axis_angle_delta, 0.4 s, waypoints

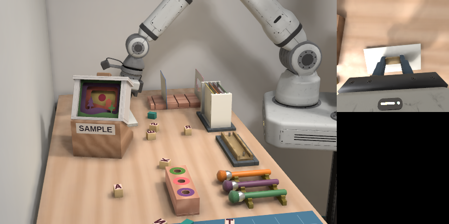R 633 188 826, 24 9 -97, 39 -92 1, 37. Camera 249 1658 1364, 15 -93 -34, -99 -15 -1

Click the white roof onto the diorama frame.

position: 0.0 0.0 2.8; gripper: 0.0
